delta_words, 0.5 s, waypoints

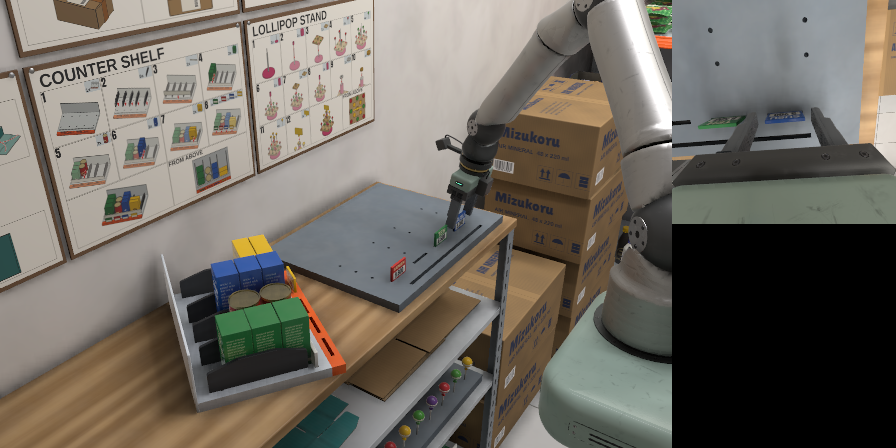R 258 640 1282, -16 98 13, 61 0 79, 70. Base. Camera 688, -1 45 89, 100 3 0

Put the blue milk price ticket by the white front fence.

R down 1 close 28
